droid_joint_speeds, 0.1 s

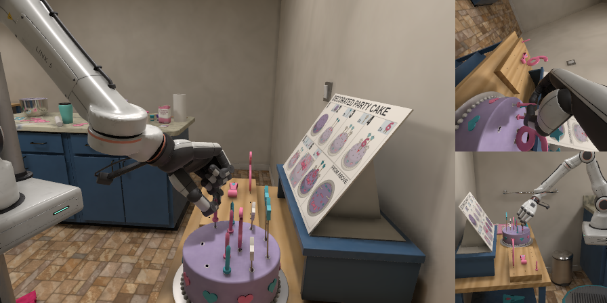R joints 1 17 119 -87 -55 26, 634 157 1014, 58 14 -80, -11 99 9, 0, tips 24 53 155, 26 79 157, 9 62 100, -14 57 89, -30 56 80. Torso joints 571. Camera 827 -350 1306, -32 91 -28, 94 33 2

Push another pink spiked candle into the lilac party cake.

[-0.01, 0.06, 0.02, 0.07, 0.02, -0.11, 1.00, 0.000, 0.000, 0.000, 0.000, 0.000, 0.000, 0.000, 0.000, 0.000, 0.000, 0.000, 0.000, 0.000, 0.000, 0.000, 0.000]
